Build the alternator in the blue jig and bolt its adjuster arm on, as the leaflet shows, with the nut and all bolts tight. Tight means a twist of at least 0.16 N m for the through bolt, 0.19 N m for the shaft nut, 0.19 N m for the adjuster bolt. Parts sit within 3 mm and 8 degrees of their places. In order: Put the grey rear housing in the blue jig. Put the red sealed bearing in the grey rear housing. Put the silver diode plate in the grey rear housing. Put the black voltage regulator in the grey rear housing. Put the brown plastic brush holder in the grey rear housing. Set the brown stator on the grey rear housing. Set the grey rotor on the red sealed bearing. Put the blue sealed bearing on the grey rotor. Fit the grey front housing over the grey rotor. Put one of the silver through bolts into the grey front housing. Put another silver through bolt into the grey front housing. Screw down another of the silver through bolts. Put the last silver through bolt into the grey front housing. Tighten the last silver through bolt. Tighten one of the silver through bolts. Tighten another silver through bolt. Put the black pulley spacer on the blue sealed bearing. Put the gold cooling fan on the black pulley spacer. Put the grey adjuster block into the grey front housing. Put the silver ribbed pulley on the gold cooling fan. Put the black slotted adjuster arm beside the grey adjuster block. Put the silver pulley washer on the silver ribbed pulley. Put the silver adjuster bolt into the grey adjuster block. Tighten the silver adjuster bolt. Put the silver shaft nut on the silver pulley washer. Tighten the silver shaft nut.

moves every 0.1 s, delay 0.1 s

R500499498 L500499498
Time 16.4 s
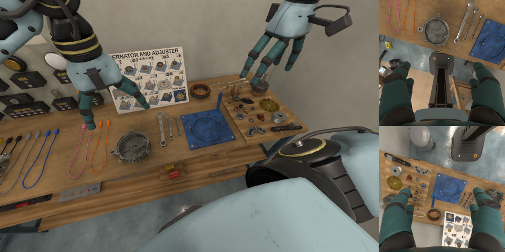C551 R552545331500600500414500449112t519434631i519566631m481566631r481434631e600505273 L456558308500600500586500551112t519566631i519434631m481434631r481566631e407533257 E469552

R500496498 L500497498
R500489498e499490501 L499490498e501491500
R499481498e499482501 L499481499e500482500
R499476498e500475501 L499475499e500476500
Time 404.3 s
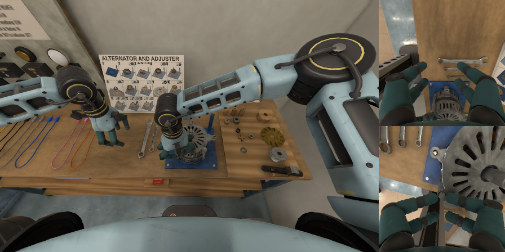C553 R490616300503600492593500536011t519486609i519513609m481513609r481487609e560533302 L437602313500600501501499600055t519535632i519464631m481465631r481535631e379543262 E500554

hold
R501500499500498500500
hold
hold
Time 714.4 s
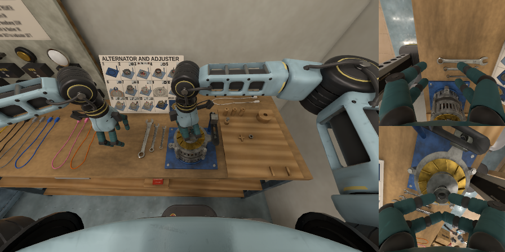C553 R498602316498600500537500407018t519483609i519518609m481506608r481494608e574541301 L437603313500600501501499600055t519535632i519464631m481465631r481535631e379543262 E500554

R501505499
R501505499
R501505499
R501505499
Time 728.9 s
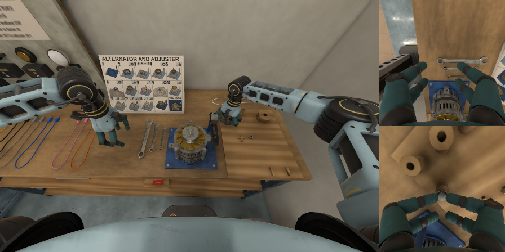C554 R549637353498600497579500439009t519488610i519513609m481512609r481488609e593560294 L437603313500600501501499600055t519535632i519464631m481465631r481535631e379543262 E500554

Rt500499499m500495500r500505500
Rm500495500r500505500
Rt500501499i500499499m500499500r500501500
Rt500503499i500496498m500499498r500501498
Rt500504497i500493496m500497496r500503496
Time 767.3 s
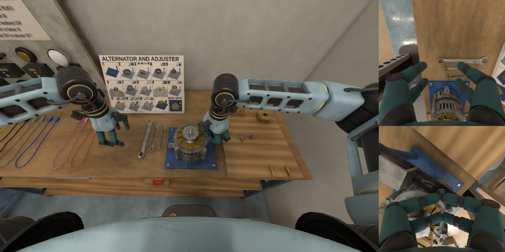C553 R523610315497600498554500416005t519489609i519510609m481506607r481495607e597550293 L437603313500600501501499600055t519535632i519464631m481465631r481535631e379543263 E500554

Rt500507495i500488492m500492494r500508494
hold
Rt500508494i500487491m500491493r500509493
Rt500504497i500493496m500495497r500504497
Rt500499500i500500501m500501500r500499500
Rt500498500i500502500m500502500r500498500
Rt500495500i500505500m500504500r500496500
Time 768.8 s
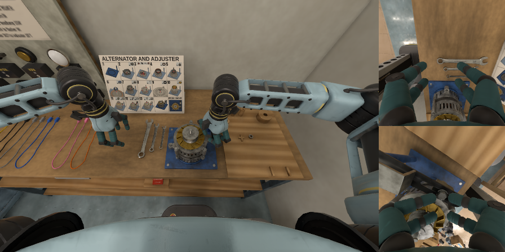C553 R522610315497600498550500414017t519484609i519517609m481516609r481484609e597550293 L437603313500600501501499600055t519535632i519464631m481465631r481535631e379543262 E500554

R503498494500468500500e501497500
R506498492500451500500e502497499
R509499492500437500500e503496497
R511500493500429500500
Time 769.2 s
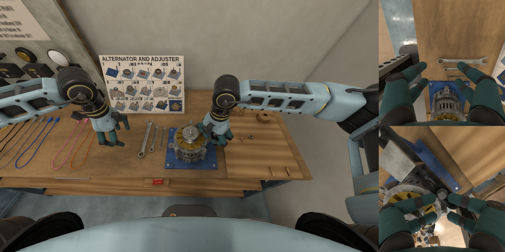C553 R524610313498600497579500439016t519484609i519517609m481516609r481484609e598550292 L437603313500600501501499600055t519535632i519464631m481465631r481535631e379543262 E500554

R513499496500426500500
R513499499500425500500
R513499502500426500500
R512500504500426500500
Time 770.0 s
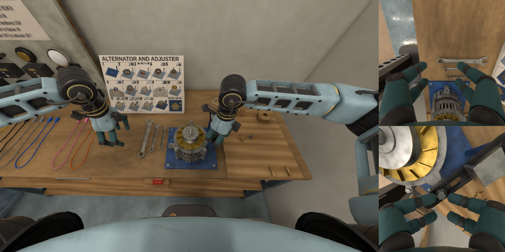C553 R530610314503600498562500579016t519484609i519517609m481516609r481484609e601549290 L437603313500600501501499600055t519535632i519464631m481465631r481535631e379543262 E500554

hold
hold
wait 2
Rt500505500i500495500m500495500r500505500
R500500500
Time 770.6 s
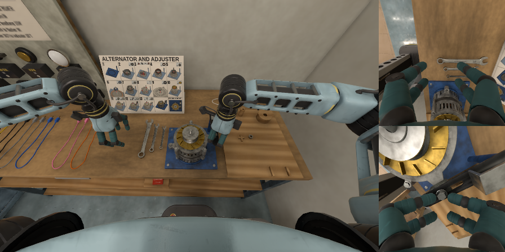C553 R531611315503600498551500586016t519484609i519517609m481516609r481484609e601549290 L437603313500600501501499600055t519535632i519464631m481465631r481535631e379543262 E500554

Ri500495500
Rt500499500i500495500m500495500r500505500
Rt500499500i500501500m500495500r500505500
R501500499i500501500
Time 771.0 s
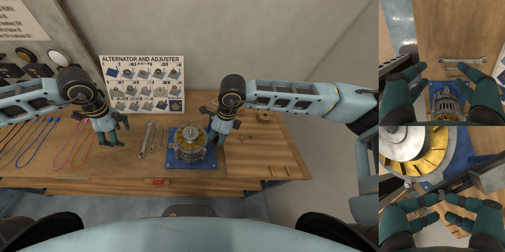C553 R531611315503600498551500586008t519487609i519512609m481511609r481489609e601549290 L437603313500600501501499600055t519535632i519464631m481465631r481535631e379543263 E500554

Rm500495500r500505500
R500500498501502500500i500499499m500499500r500501500
R500500497501510500500t500503498i500495497m500497498r500503498
R499500496500522500500i500494497r500503497
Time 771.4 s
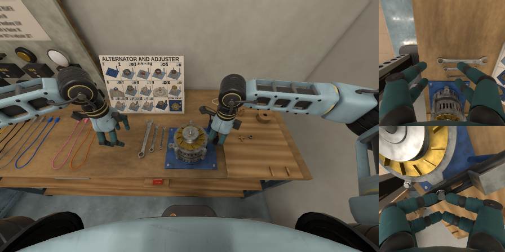C553 R531611315503600498552500585010t519486609i519513609m481507609r481493609e601549290 L437603313500600501501499600055t519535632i519464631m481465631r481535631e379543262 E500554

R497500494500541501500
R494501492500557501500i500497499
R491501492500568500500t500502500i500497499m500497498r500503498
R489501493499573500500i500496499e494502505
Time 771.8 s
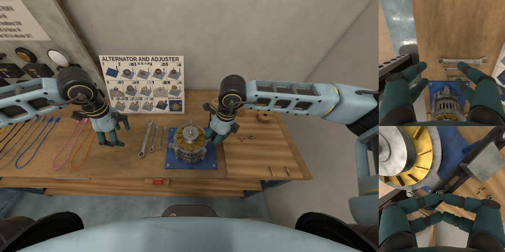C553 R530610314502600498580500560005t519488607i519510607m481507608r481494608e601549290 L437603313500600501501499600055t519535632i519464631m481465631r481535631e379543262 E500554

R487501496499575500500t500502499i500496498m500496497r500504497e493500505
R487501499499575500500t500503499i500495498m500495497r500505497e492500505
R488501502500575500500i500494497m500494496r500506496e492501506
R489501505500573500500e493501505
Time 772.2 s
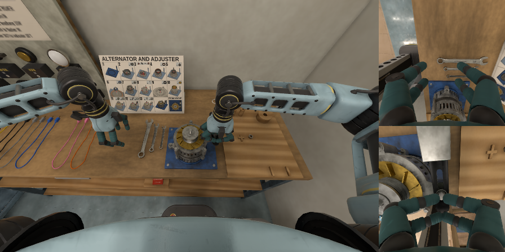C553 R526610313499600497598500481004t519489607i519509607m481506608r481494608e599549291 L436603313500600501501499600055t519535632i519464631m481465631r481535631e379543262 E500554

R491501506500562500500t500504498i500493496m500493496r500507496
R494501505500547501500i500492495m500493495r500507495
R497501504500529501500t500505497i500491494m500492494r500508494
hold
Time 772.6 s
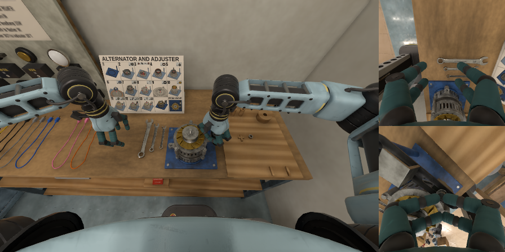C553 R523610315497600499557500418003t519490608i519509608m481506608r481495608e597550293 L437603313500600501501499600055t519535632i519464631m481465631r481535631e379543263 E500554

Ri500490493m500491493r500509493
hold
Rt500506496i500489492m500490492r500510492
hold
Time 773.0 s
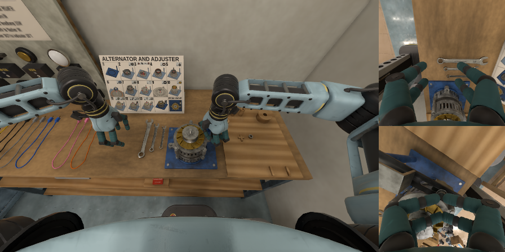C553 R522610315497600499550501413003t519490608i519509608m481506608r481495608e597550293 L437603313500600501501499600055t519535632i519464631m481465631r481535631e379543263 E500554

Rt500503498i500494496m500494496r500505496
Rt500499500i500500501m500501500r500499500
Rt500498500i500502500m500502500r500498500
Rt500495500i500505500m500504500r500496500
Rt500495501i500507501m500509500r500491500
Ri500508501
Rt500498501i500507502r500493501
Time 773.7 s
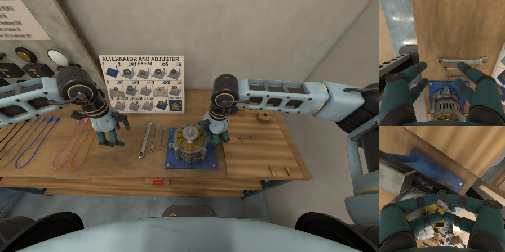C553 R522610315497600499550500413011t519486608i519513607m481510608r481491608e597550293 L437603313500600500501500600055t519535632i519464631m481465631r481535631e379543262 E500554

Ri500502502
Ri500500501m500502501
Ri500498500
R501500498500494500500
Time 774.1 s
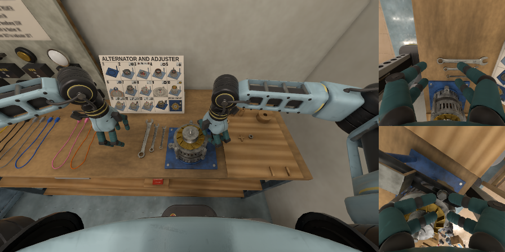C553 R522611315497600499550501414017t519484609i519518609m481516609r481484609e597550293 L437603313500600501501499600055t519535632i519464631m481465631r481535631e379543262 E500554

R501499496500484500500i500499500
R503499494500468500500
R506499492500451500500
R509499492500437500500
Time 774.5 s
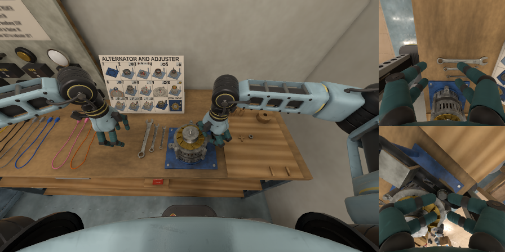C553 R523610314497600498568500427016t519484609i519517609m481517609r481484609e597550292 L437603313500600501501499600055t519535632i519464631m481465631r481535631e379543262 E500554

R512499493500430500500
R513499496500426500500e506498497
R513500499500425500500e505497496
R513500502500425500500e504497497
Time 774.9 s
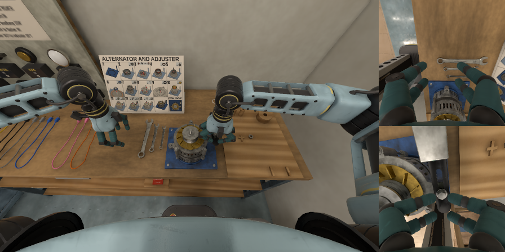C553 R526610313499600497600500497016t519484609i519517609m481517609r481484609e599550291 L437603313500600501501499600055t519535632i519464631m481465631r481535631e379543262 E500554

R512500504500426500500e504497497
R510500505501433500500
R507500505501445500500
R504500504500462500500
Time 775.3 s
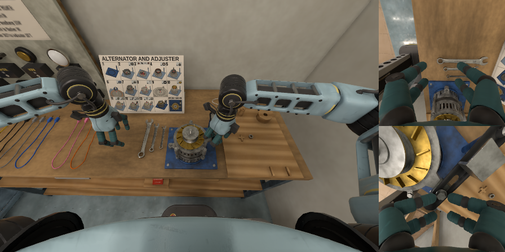C553 R530610314502600498571500570016t519484609i519517609m481517609r481484609e601549290 L437603313500600501501499600055t519535632i519464631m481465631r481535631e379543262 E500554

R502500502500479500500
hold
hold
hold
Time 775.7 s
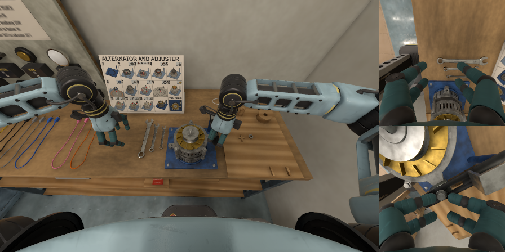C553 R531610315503600498551500586016t519484609i519517609m481517609r481484609e601549290 L437603313500600501501499600055t519535632i519464631m481465631r481535631e379543262 E500554

hold
Rt500504501i500495500m500495500r500505500
hold
Rt500505500i500495500m500495500r500505500
R501500499500500499500t500505500i500495500m500495500r500505500
Rt500500499i500497500m500495500r500505500
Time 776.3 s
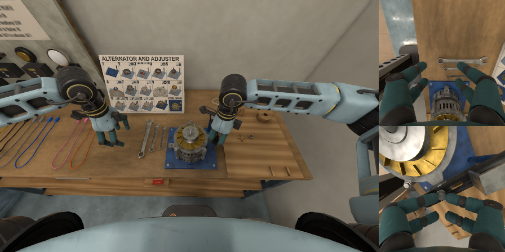C553 R531610315503600498551500586009t519487610i519512609m481512609r481488609e601549290 L437603313500600501501499600055t519535632i519464631m481465631r481535631e379543262 E500554

Ri500500499m500495500r500505500
Rt500499499i500501499m500495500r500505500
R500501498500502500500t500504498i500495497m500496497r500503497
R500500497500511500500
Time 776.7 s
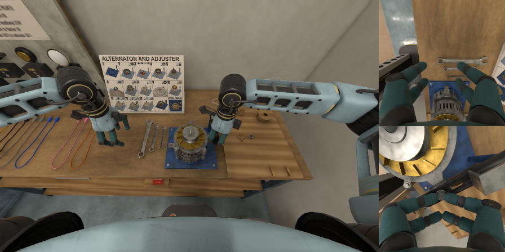C553 R531610315503600498551500586008t519487609i519512609m481507610r481493609e601549290 L437603313500600501501499600055t519535632i519464631m481465631r481535631e379543262 E500554

R499500495500523500500
R496500493500541500500r500502498
R494502492500557500500
R491502492500568500500
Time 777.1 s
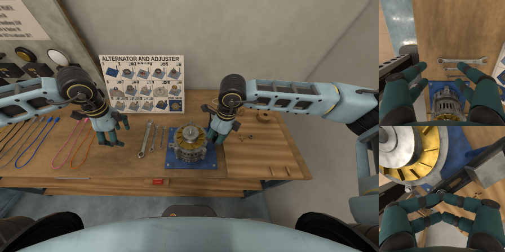C553 R530610314503600498569500573004t519490608i519510608m481506608r481493608e601549290 L437603313500600501501499600055t519535632i519464631m481465631r481535631e379543262 E500554

R489502494500573500500e496501504
R488502496500575500500e493500505
R488502499500575500500e493500505
R488501502500575500500e493501505
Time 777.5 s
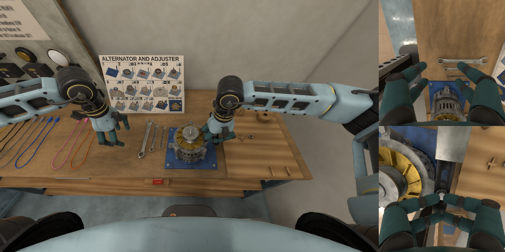C553 R527610313500600497600500502004t519490608i519510608m481506608r481493608e599549291 L437603313500600501501499600055t519535632i519464631m481465631r481535631e379543262 E500554

R489501504500573500500e493501505
R492501505500562501500
R495501505500548501500
R497501503500529501500
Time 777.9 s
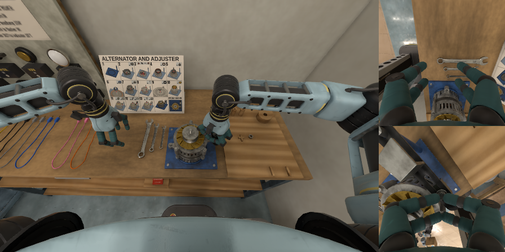C553 R523610314498600498570500429004t519490608i519510608m481506608r481493608e597549293 L437603313500600501501499600055t519535632i519464631m481465631r481535631e379543262 E500554

hold
hold
hold
hold
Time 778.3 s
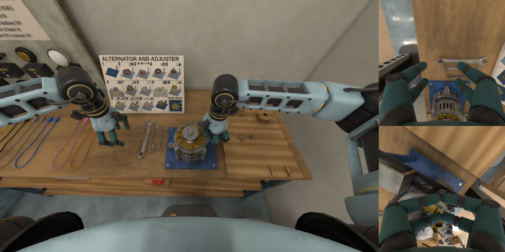C553 R522610315497600499551500414004t519490608i519510608m481506608r481493608e597550293 L437603313500600501501499600055t519535632i519464631m481465631r481535631e379543263 E500554

hold
Rt500501500i500498500m500499500r500501500
Rt500499500i500499500m500501500r500500499
Rt500498500i500502500m500502500r500498500
Rt500495500i500505500m500504500r500496500
Rt500493500i500507500m500508500r500492500
Rt500494501i500508502m500508501r500492501
Rt500498501
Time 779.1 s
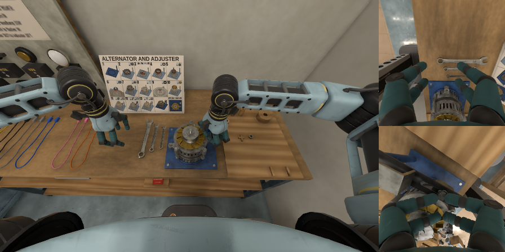C553 R522611315497600498550500414012t519485608i519513608m481510608r481490608e597550293 L437603313500600501501499600055t519535632i519464631m481465631r481535631e379543262 E500554

Ri500501501
hold
Rm500501500
R501500498500495500500
R502499497500485500500
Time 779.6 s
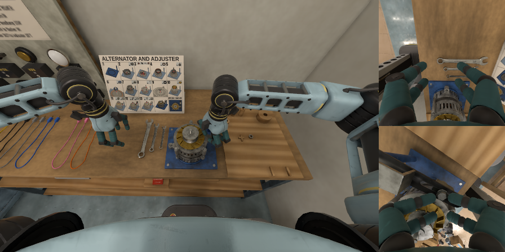C553 R522611315497600498550500414017t519483609i519517609m481516609r481484609e597550293 L437603313500600501501499600055t519535632i519464631m481465631r481535631e379543262 E500554

R504499495500469500500
R506499493500450500500
R509499492500437500500
R511499493500429500500
